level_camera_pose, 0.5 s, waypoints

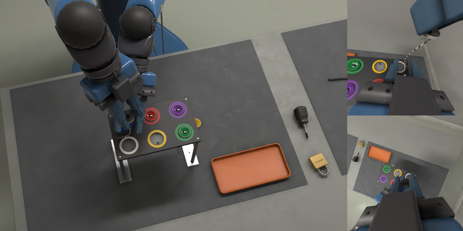R -60 772 338, 30 90 -30, -71 0 -70, 27. L -70 882 360, -9 54 -84, -97 -22 -4, 34. Camera 1128, 3 91 40, 100 -3 0
R485693334530590470429500430027 L483720340491554416403478496034

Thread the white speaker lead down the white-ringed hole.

R485693334530590470429500430000 L482722334485553417404473501024
